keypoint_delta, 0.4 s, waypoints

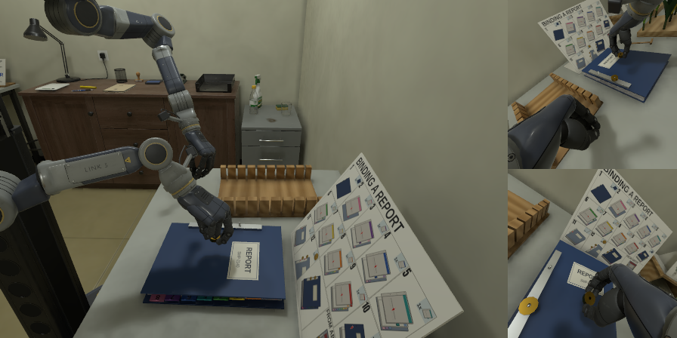R -88 471 533, 0 100 0, 96 0 -28, 18, tips 15 29 124, 24 62 126, 7 61 125, -10 43 56, -22 42 51. L -179 463 810, -20 96 -21, -87 -7 49, 0, tips 15 -42 124, 22 -51 126, 4 -49 125, -12 -51 122, -28 -53 109. Base. Camera 561, 0 48 88, 100 -1 0

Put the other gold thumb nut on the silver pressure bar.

R539489565513500490487500512t501517495i498492497m500491496r500499500l501500500 L500500500496499502503500498t501497500i500502499m500500500l500500500 B500500500
